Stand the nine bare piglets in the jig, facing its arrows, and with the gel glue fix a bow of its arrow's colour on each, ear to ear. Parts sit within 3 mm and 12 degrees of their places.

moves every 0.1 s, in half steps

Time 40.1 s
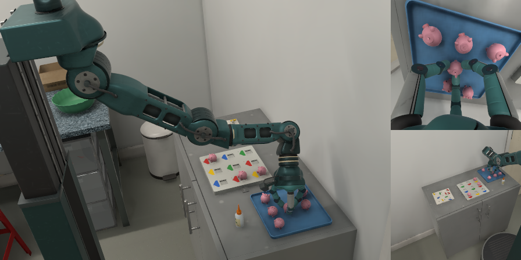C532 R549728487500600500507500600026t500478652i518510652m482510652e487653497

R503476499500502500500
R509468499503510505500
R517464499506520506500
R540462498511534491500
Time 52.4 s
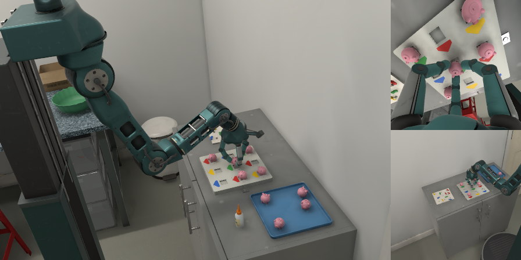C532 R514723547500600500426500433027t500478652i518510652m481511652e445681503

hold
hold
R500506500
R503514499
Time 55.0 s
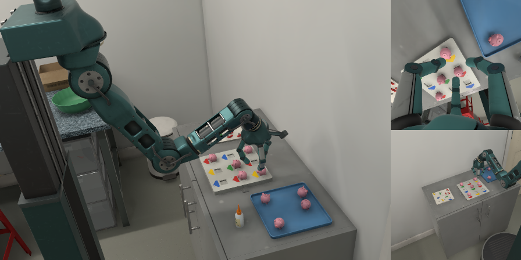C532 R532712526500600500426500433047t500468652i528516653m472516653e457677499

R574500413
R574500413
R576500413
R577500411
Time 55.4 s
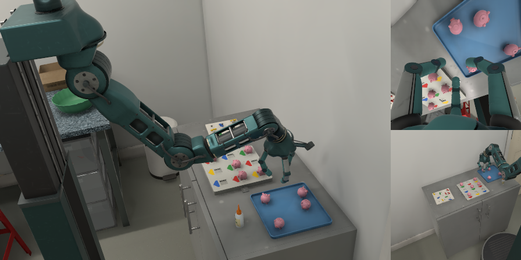C532 R548712507500600500426500433047t500468652i528516653m472516653e469670493

R574500413
R568506421
R558510432
R538516453
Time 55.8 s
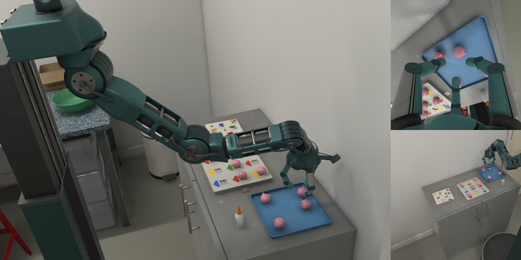C532 R562714491500600500426500433047t500468652i528516653m472516653e482659485

R521516475
R507512492
hold
hold
hold
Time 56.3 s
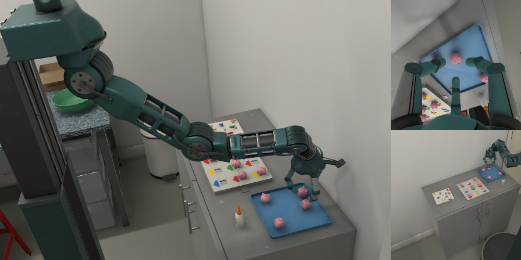C532 R563716489500600500426500433047t500468652i528516653m472516653e484656483

R499514502
R499528502
R499542502
R500550500
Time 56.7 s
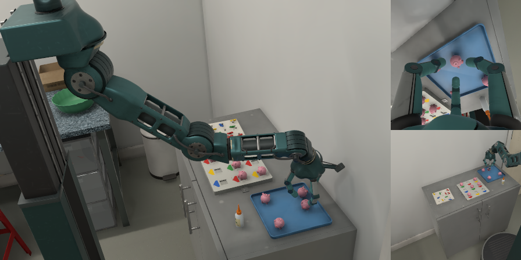C532 R563721489500600500426500433047t500468652i528516653m472516653e485656483

R500544500
R500528500500500500500
R500512500
hold
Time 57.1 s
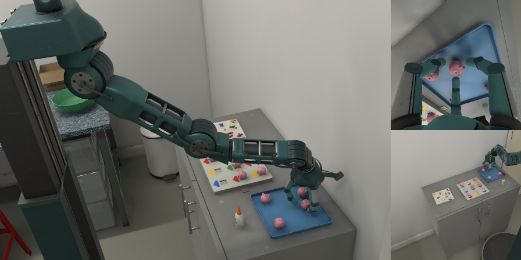C532 R563728490500600500426500433047t500468652i528516653m472516653e486654483

hold
Rt500503500i497498500m503498500
Rt500505500i495497500m505497500
Rt500505500
Rt500505500i495497500m505497500
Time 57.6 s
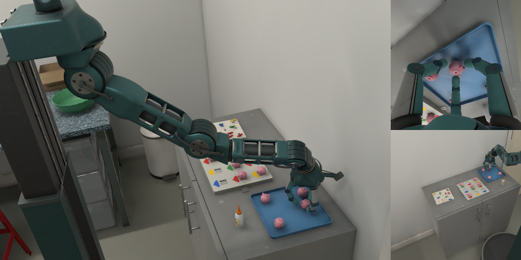C532 R563728489500600500426500433038t500473652i524514653m476514653e486654483

Rt500505500i495497500m505497500
Rt500505500i495497500m505497500
Rt500505500i495497500m505497500
Rt500501500i498499500m501499500
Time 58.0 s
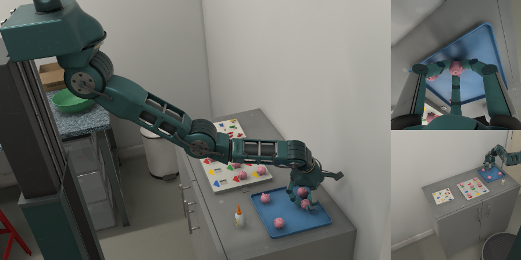C532 R563728489500600500426500433028t500478653i519511654m481511653e486654483

Rt500503498i494497497m505497497
Rt500507497i490494495m509495495
Rt500509496i488493494m512493494
Rm511494495
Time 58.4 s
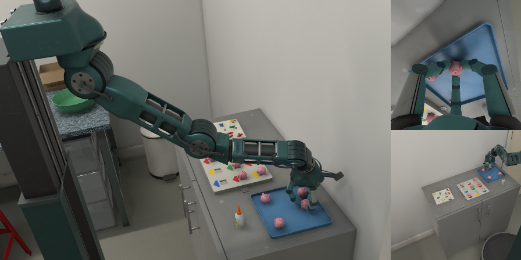C532 R563728489500600500426500433026t500478652i518510653m482511652e486654483

hold
hold
R500488500
R502476501499498502500
R504474501493488508500
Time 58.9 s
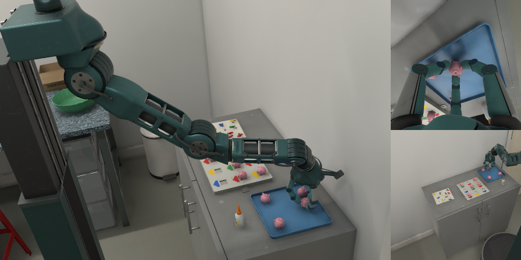C532 R563726489499600500426499433026t500478652i518510653m482511652e486654483

R506478502487478513500
R504484501489482503500
R499492502492490487500
R494498500495494477500
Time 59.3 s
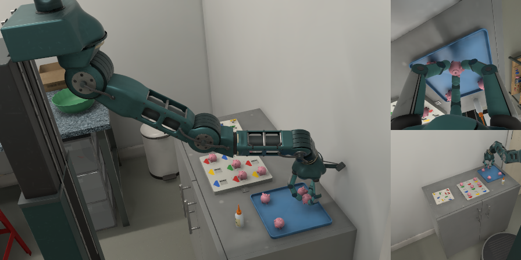C532 R564722490499600492434494425026t500478652i518510653m482511652e488653485

R494494500496496473500
R494494500495496475500
R496498501495496475500
R497488501485484468500
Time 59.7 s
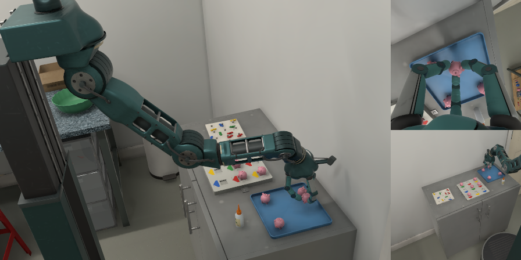C532 R563721489518598489436503423026t500478652i518510653m482511652e476665486

R495474503468468456500
R492460506452454453500
R489454507443448456500
R489456515439446461500
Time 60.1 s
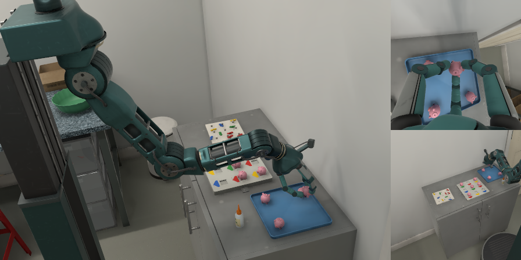C532 R563713490553580472462493408026t500478652i518510653m482511652e460676489

R484466524437444467500
R480478536437442473500
R475488545436440477500
R472496548435440481500
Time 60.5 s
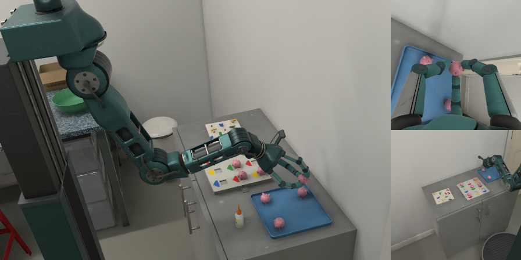C532 R559707497580552471497454411026t500478652i518510653m482511652e448681492

R472502548434440483500
R473502546436438484500
R475504546436438484500
R475502546436438484500
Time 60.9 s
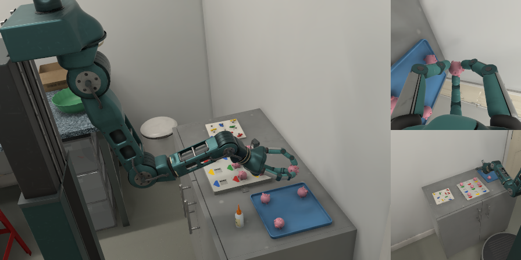C532 R554707507595530491521418447026t500478652i518510653m482511652e438684492

R474502548435438485500
R474500548437438486500
R474500548438438484500
R474500548438436484500
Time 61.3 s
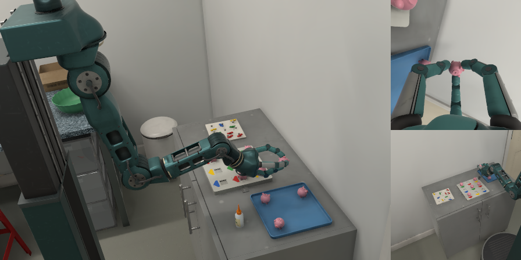C532 R548707518595523523523403501026t500478652i518510653m482511652e434684492

R474500548435436485500
R474498548435438485500
R476498549438438484500
R478496550438436484500
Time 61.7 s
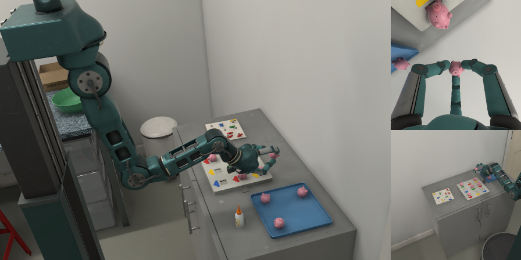C532 R542707530580531552500414551026t500478652i518510653m482511652e433685492

R478498548437436486500
R478498550437436486500
R478496550438436484500
R478498550437436486500
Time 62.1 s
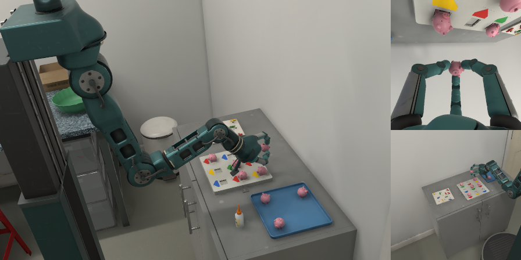C532 R537707540555551565461447575026t500478652i518510653m482511652e437684495

R478500550435436485500
R479512546436436490500
R483526539434438496500
R491536529432440503500
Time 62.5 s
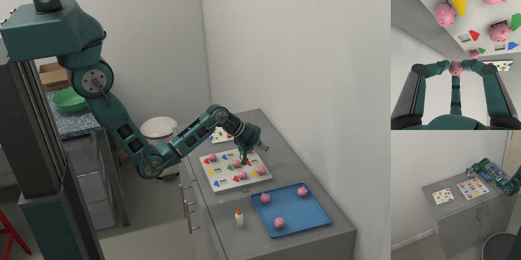C532 R532710550531578554425485564026t500478652i518510653m482511652e444681501

R496542518430442507500
R501544511433446512500
R500542506436450517500
R501532504446458516500
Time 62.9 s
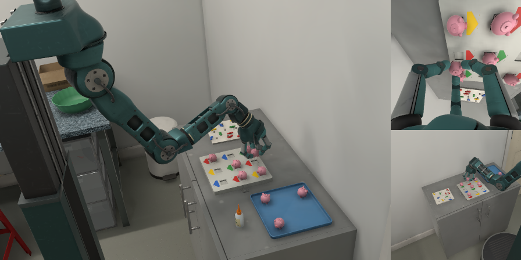C532 R531720551508598518405502532026t500478652i518510653m482511652e455675511

R501522503462470513500
R500512500480484508500i489492494m510493496
Ri489492494m510493496
Ri489492494m510493495
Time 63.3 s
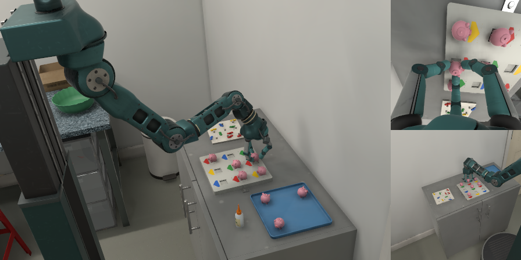C532 R531723551500600500401499517026t500478652i518510653m482511653e460671516

hold
hold
R501504503500500500500i489493494m509493495
R501510503498496499500
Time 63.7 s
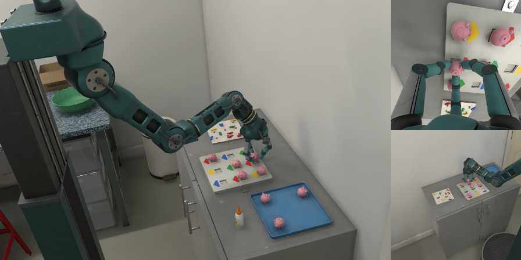C532 R531723551500600500402500517026t500478652i518510652m482511652e460671516

R500514500i489493494m509493495
R498514499500498500500i490493495m509493496
R500510500t500504499i495497498m504497498
Rt500499500i500500501m500500501
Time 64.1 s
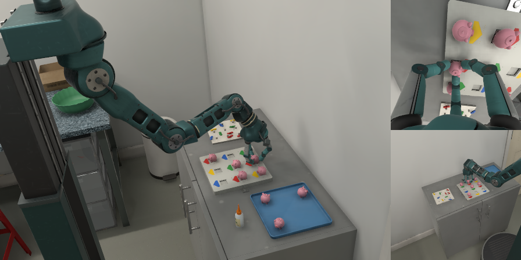C532 R531726551500600500401500515026t500478652i518511652m482511652e459671516

Ri501500500m499500500
Rt500498500i501501500m499501500
Rt500498500i502501499m498501499
Rt500497499i503502499m497502499
Rt500495500i506503500m494503500
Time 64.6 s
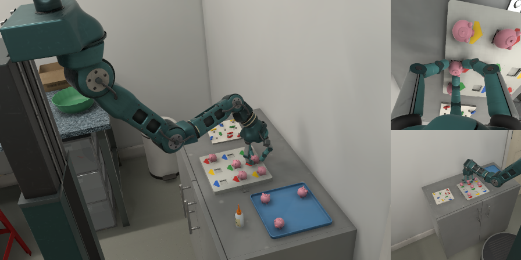C532 R531726551500600500401500515033t500475652i521512652m479512652e459671516

Ri505503500
hold
hold
Rt500499500
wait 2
